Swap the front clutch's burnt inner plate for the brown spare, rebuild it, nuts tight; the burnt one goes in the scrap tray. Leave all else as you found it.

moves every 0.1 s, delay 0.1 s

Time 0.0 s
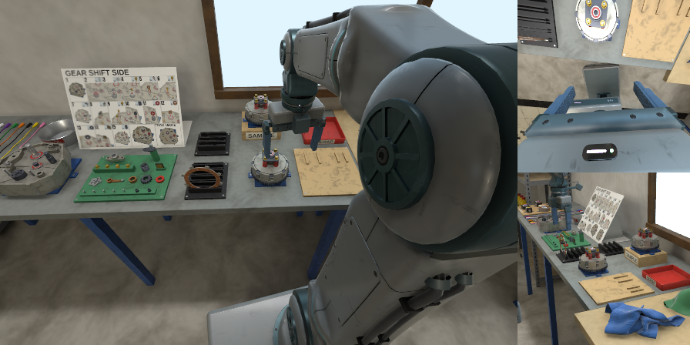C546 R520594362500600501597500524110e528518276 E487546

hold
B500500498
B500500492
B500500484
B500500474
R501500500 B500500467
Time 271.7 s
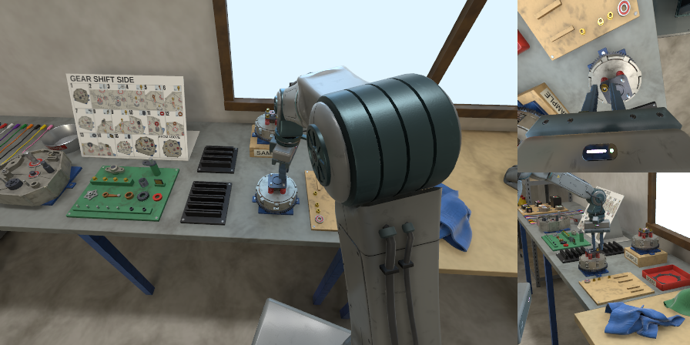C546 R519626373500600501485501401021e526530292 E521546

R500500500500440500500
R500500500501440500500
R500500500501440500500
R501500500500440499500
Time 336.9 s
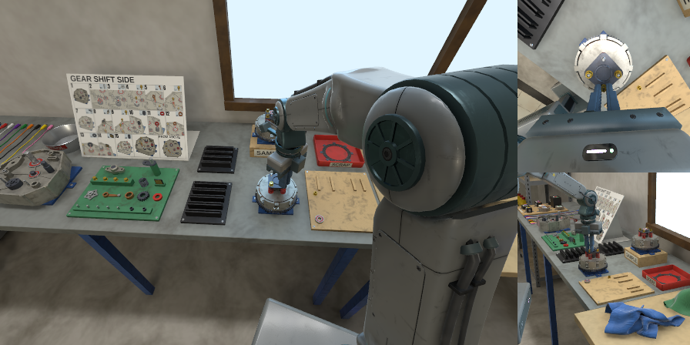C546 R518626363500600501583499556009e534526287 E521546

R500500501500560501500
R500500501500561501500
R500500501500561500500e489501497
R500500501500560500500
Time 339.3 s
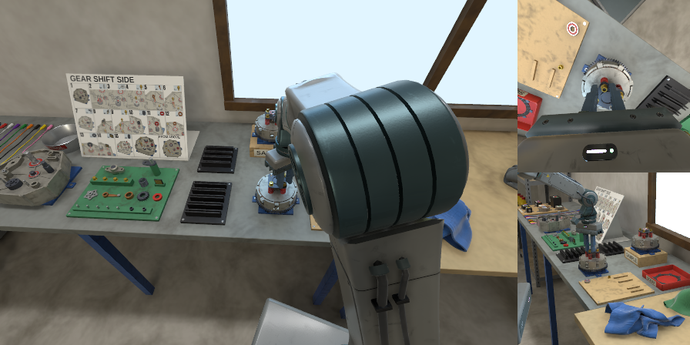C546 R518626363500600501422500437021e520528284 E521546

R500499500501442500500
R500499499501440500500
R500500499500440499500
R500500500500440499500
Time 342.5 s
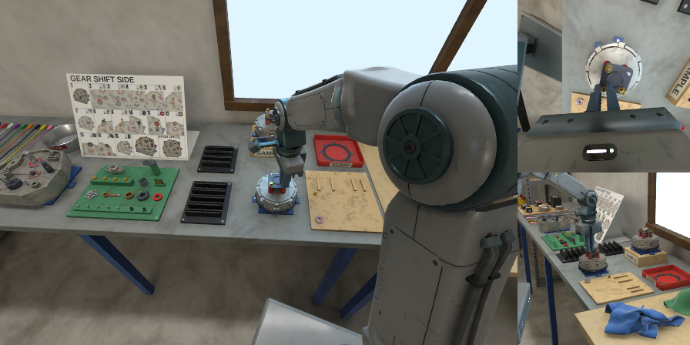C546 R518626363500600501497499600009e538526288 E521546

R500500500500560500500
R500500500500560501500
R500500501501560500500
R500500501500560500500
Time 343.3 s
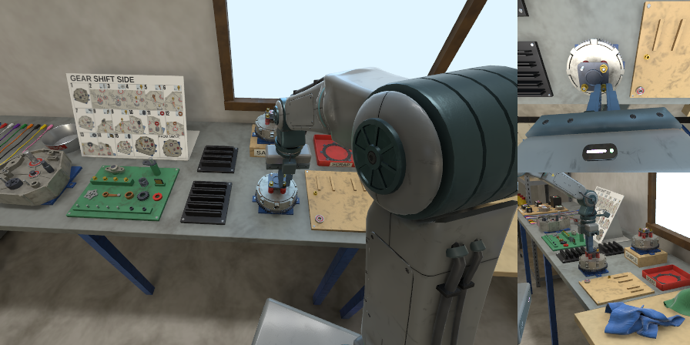C546 R518626363500600501598500481009e532526286 E521546

R500499501501561500500e488500497
R500499501501561500500
R501499501500560500500
R501499501500560500500
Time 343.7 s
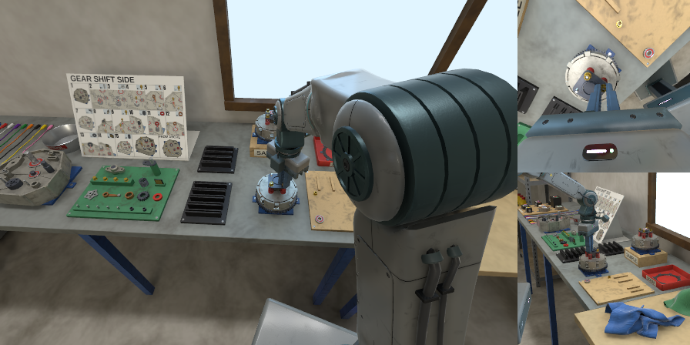C546 R518626363500600501547501412009e527527285 E521546

R501499501500560500500
R501499501501560500500
R501499501501560500500
R501499500500559500500
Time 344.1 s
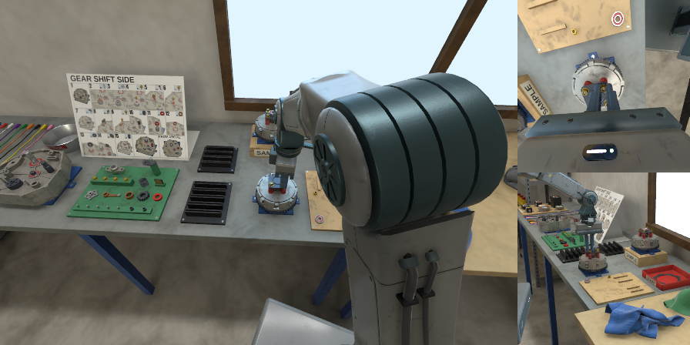C546 R518626363500600501460501408009e523527284 E521546

R501499500500553500500e486503497
R501499500500544500500
R500499500500526500500
hold
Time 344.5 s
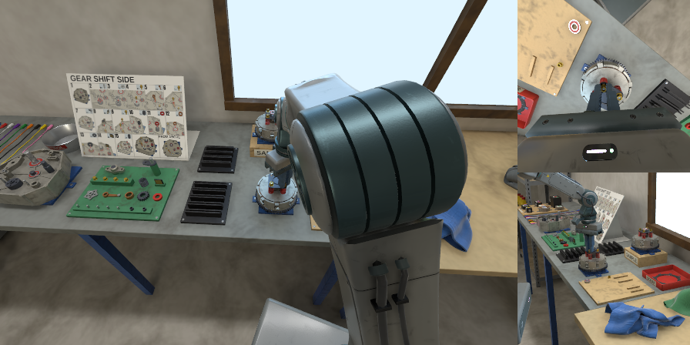C546 R518626363500600501414500449009e519529284 E521546

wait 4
R500498500
hold
hold
R500498500500500500512
hold
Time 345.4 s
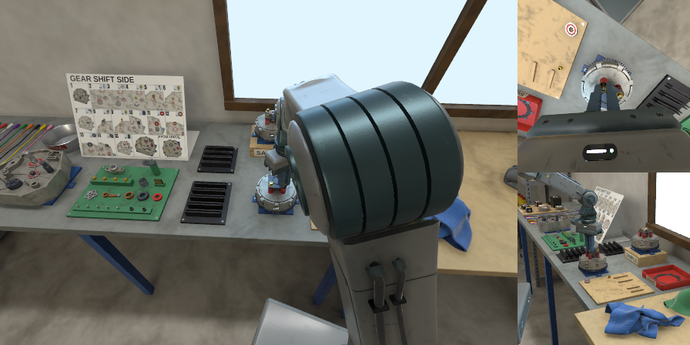C546 R518626363500600501414500449009e519529284 E521546

hold
hold
R501500500500487500500
R501500499500463500500
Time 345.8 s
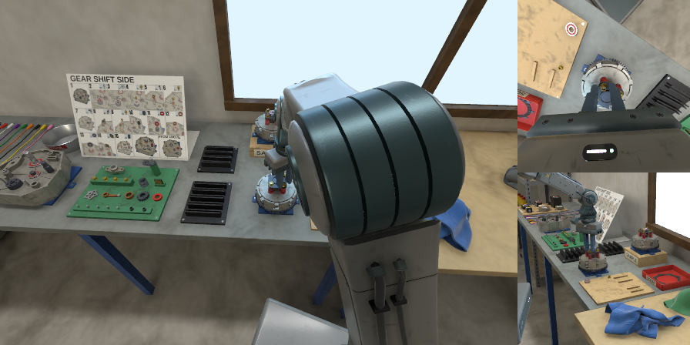C546 R518626363500600501415500448021e519528284 E521546

R500500499500446500500
R500500500500441500500
R500500500500440500500
R500500500500440500500
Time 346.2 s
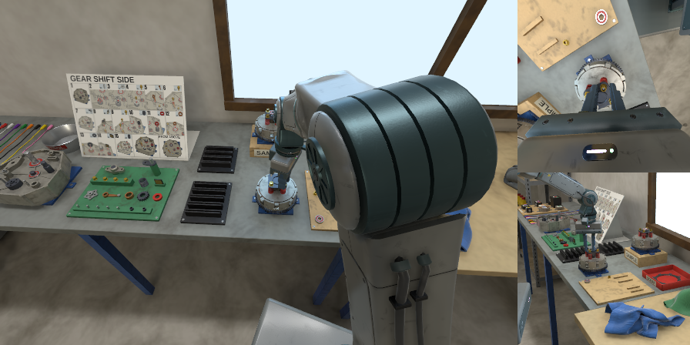C546 R518626363500600501476501403021e525527285 E521546

R500500500501440500500
R500500500501440500500
R501500500500440500500
R500500500500440499500
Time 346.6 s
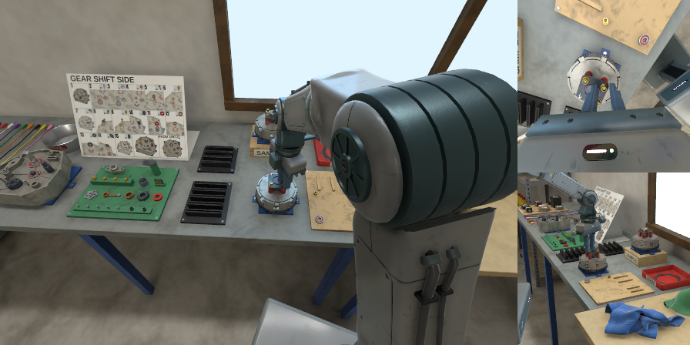C546 R518626363500600501561501421021e529526285 E521546

R500500500500440499500
R500499499500440500500e505500501
R501499500500440500500
R500500500500440500500
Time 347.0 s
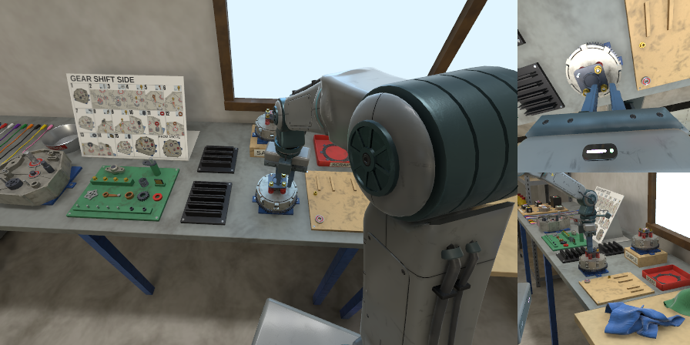C546 R518626363500600501600500498021e532526286 E521546

R500500500500440499500
R500500500500440499500
R500500499500440500500
R501500500500440500500
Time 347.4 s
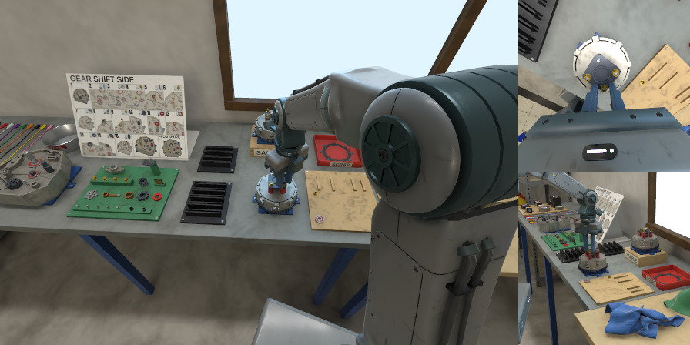C546 R518626363500600501565499576021e536526287 E521546

R501500500500440500500
R500500500500440500500
R500500500500440500500
R500500500500440499500
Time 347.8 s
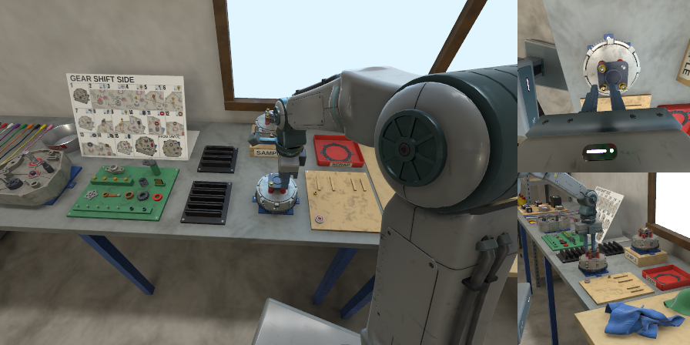C546 R518626363499600501481499598021e540526288 E521546

R500500500500443500500
R500500500500450500500e503500500
R500500500501465500479
R499499499501484500500
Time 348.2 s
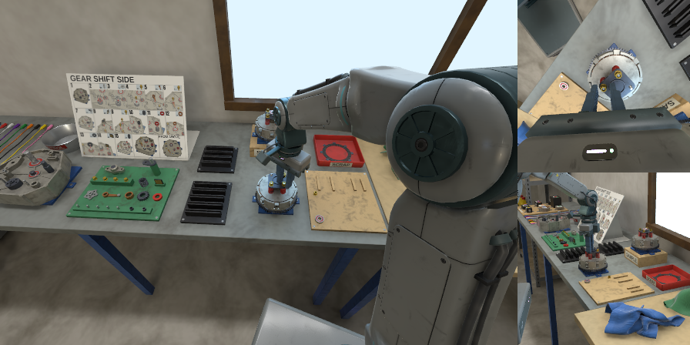C546 R518626363500600501417499556020e541526288 E521546

R500499500500496500500
hold
R500499500500514500500
R500499500500538500500
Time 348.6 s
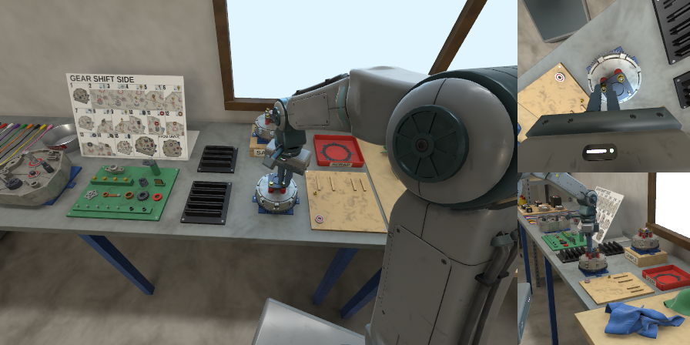C546 R518626363500600501414499551009e541526288 E521546

R500499500500554500500
R500499500500559501500
R500499500500560501500
R500499500500560500500
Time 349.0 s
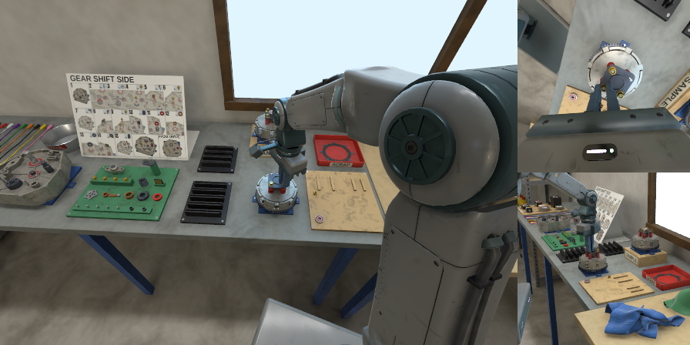C546 R518626363500600501475499597009e539526287 E521546

R500499500500560500500
R500499500500560500500
R500499500500560500500
R500499500500560500500
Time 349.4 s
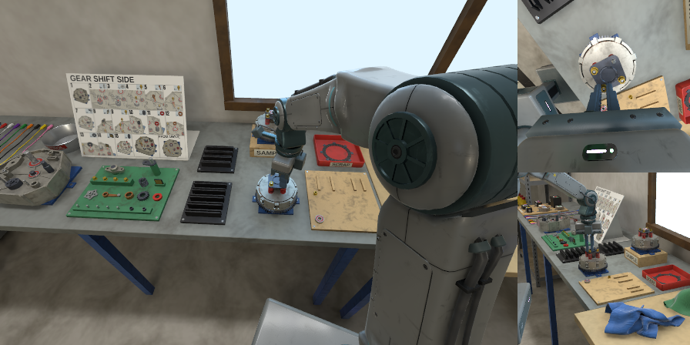C546 R518626363500600501560499580009e536526287 E521546

R500499500500560501500e489500497
R500499500500560501500
R500499500500560500500
R500499500500560500500
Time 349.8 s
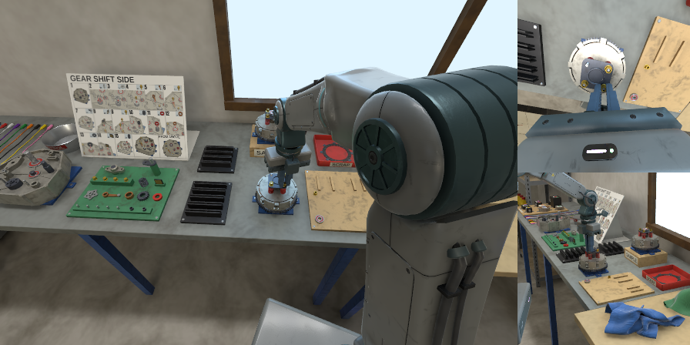C546 R518626363500600501600500504009e532526286 E521546

R500499500500561500500
R500499500500560500500
R500499500500560500500
R500499500500560501500
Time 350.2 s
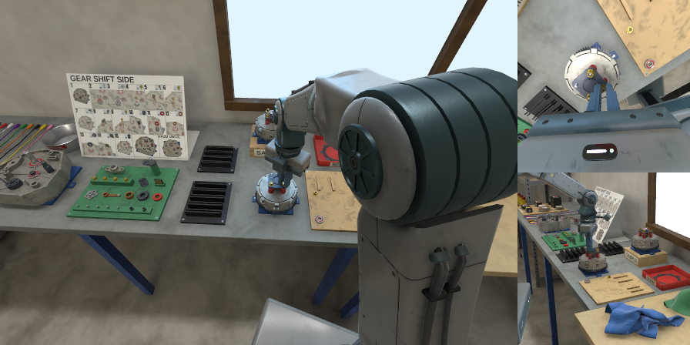C546 R518626363500600501565501424009e528527285 E521546

R500499500500560501500
R500499500500560500500
R500499500500560500500e486502497
R500499500500560500500
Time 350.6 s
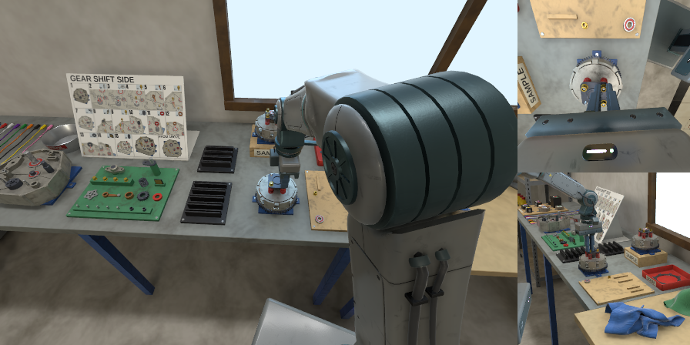C546 R518626363500600501482501402009e524527284 E521546

R500499500500557500500
R500499500500550500500
R500499500500535500500
R500498500500516500500
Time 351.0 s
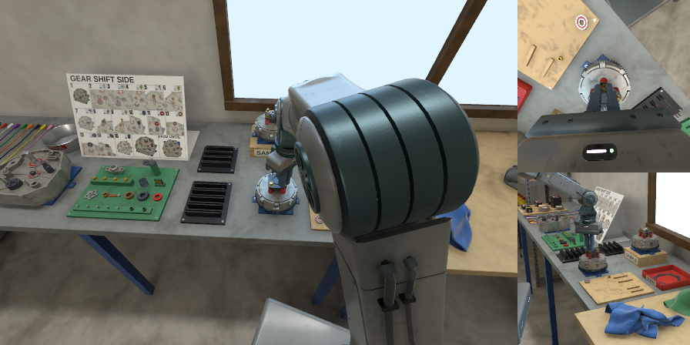C546 R518626363500600501418500443009e519528284 E521546

hold
hold
hold
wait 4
R500497500500500500512
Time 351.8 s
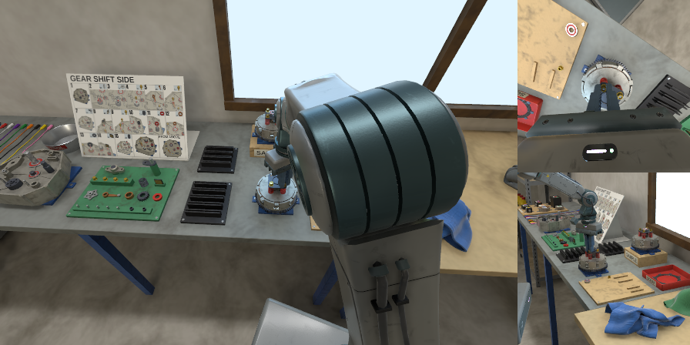C546 R518626363500600501414500449009e519528284 E521546

hold
R500499500
hold
R500501500500487500500
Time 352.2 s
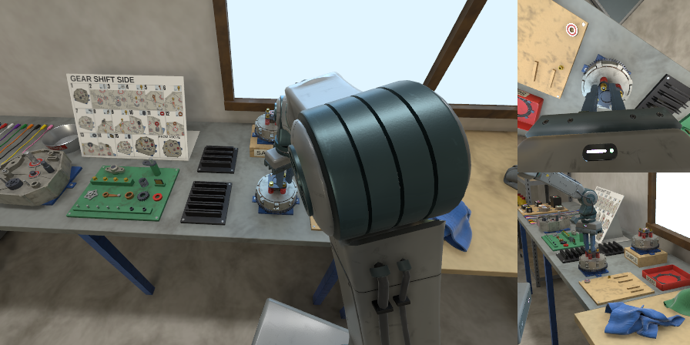C546 R518625363500600501414500449021e519528284 E521546

R500500499500463500500
R501500499500446500500
R501500500500441500500
R501500500500440500500
